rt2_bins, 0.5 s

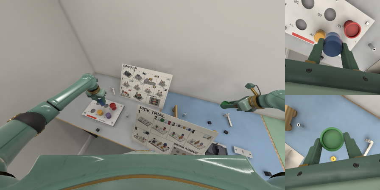R 406 -538 222, 42 21 -89, 42 -91 -1, 48. L 477 299 156, 0 1 -100, -8 -100 -1, 37. Base. Head 0 53. Camera 95 -5 738, 60 0 -80, 0 -100 0

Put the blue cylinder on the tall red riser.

0 128 128 128 128 128 128 169 128 128 128 128 128 128 193 158 205 129 128 128
